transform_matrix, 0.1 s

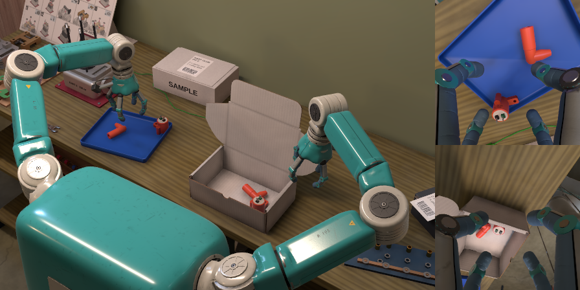R 475 -205 202, -1 17 -99, -91 41 8, 60, tips 0 -37 123, 37 0 123, 0 36 123, -37 0 123. L 522 420 114, 0 -2 -100, -30 95 -2, 71, tips 0 43 123, 42 0 123, 0 -42 124, -43 0 123. Base. Camera -624 -695 1296, 63 43 -64, 56 -83 -1
right matrix: -0.421 -0.907 -0.006 0.475 -0.895 0.414 0.168 -0.205 -0.150 0.076 -0.986 0.202; gripper: 0.060; thumb: 0.000 -0.037 0.123; index: 0.037 0.000 0.123; middle: 0.000 0.036 0.123; ring: -0.037 0.000 0.123
left matrix: -0.955 -0.298 -0.003 0.522 -0.298 0.954 -0.018 0.420 0.008 -0.017 -1.000 0.114; gripper: 0.071; thumb: 0.000 0.043 0.123; index: 0.042 0.000 0.123; middle: 0.000 -0.042 0.124; ring: -0.043 0.000 0.123
base: 0.000 0.000 0.000

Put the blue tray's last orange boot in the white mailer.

right matrix: -0.421 -0.907 -0.007 0.476 -0.895 0.414 0.168 -0.205 -0.150 0.077 -0.986 0.201; gripper: 0.059; thumb: 0.000 -0.036 0.123; ring: -0.036 0.000 0.123
left matrix: -0.908 -0.420 0.006 0.525 -0.420 0.907 -0.015 0.445 0.000 -0.016 -1.000 0.103; gripper: 0.072; index: 0.043 0.000 0.123
base: 0.000 0.000 -0.001
